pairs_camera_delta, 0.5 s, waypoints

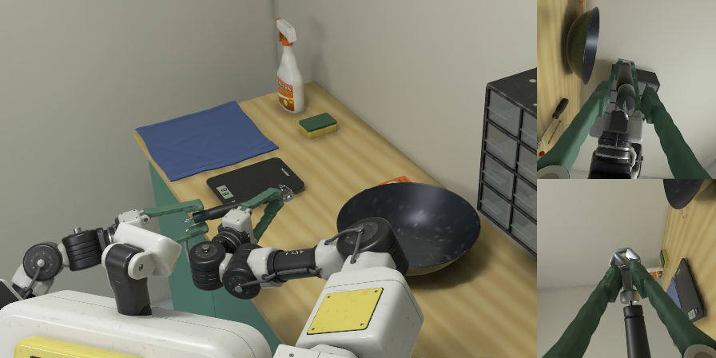R 12 43 1911, 52 -51 69, 12 84 53, 12. L -149 81 1889, 95 -27 18, -14 -85 -51, 40. Camera 1310, -7 -83 -55

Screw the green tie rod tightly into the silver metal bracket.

R: position x=+0 y=+0 z=+0 rotation rx=+0.0 ry=-0.1 rz=+0.1 grip=-11 | L: position x=+0 y=+0 z=+0 rotation rx=+0.1 ry=+0.1 rz=+0.3 grip=-40
